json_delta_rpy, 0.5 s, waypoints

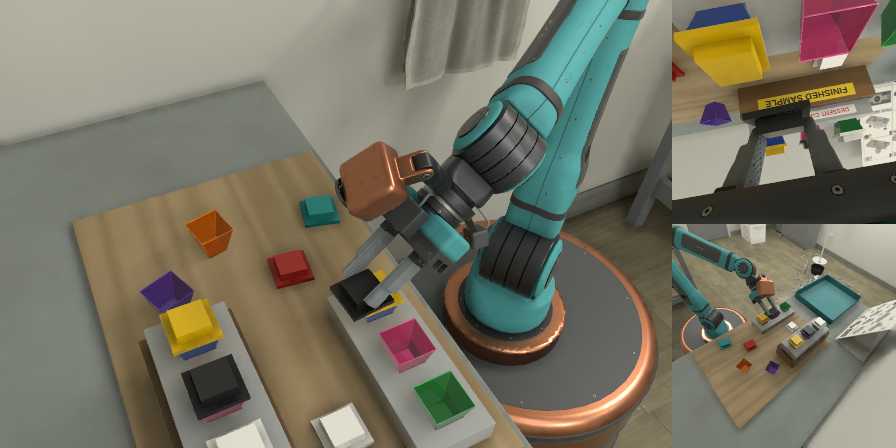R 523 198 144, 79 9 -60, -11 99 0, 40. Camera 772 639 755, -30 -63 -71, -91 42 1

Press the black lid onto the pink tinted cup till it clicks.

{"arm": {"position": {"x": -38.3, "y": 55.5, "z": -36.8}, "rotation": {"roll": 0.2, "pitch": -0.1, "yaw": -5.0}, "grip": 0.28}}
